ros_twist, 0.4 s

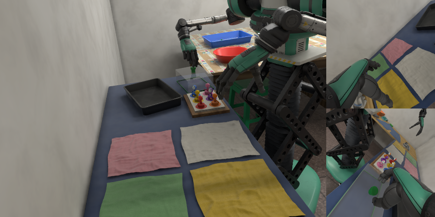R 221 -416 134, -1 -1 -100, 19 98 -1, 51, tips 15 13 125, 24 80 126, 7 80 126, -10 40 66, -22 39 59. L 480 297 276, 0 -2 -100, -87 49 -1, 96, tips 15 12 123, 21 -106 124, 4 -106 125, -13 -107 122, -28 -104 102. Base. Camera 968 875 608, -34 -83 -44, -89 43 -11

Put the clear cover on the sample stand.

right_twist: {linear: {x: -0.003, y: -0.002, z: -0.072}, angular: {x: -0.01, y: 0.00, z: 0.01}}
right_gripper: {position: 0.051}
right_thumb: {thumb_x: 0.000, thumb_y: 0.000, thumb_z: 0.000}
right_index: {index_x: 0.000, index_y: 0.000, index_z: 0.000}
right_middle: {middle_x: 0.000, middle_y: 0.000, middle_z: 0.000}
right_ring: {ring_x: 0.000, ring_y: 0.000, ring_z: 0.000}
right_little: {little_x: 0.000, little_y: 0.000, little_z: 0.000}
left_twist: {linear: {x: 0.000, y: 0.000, z: 0.000}, angular: {x: 0.00, y: 0.00, z: 0.00}}
left_gripper: {position: 0.096}
left_thumb: {thumb_x: 0.000, thumb_y: 0.000, thumb_z: 0.000}
left_index: {index_x: 0.000, index_y: 0.000, index_z: 0.000}
left_middle: {middle_x: 0.000, middle_y: 0.000, middle_z: 0.000}
left_ring: {ring_x: 0.000, ring_y: 0.000, ring_z: 0.000}
left_little: {little_x: 0.000, little_y: 0.000, little_z: 0.000}
cmd_vel: {linear: {x: 0.000, y: 0.000}, angular: {z: 0.000}}
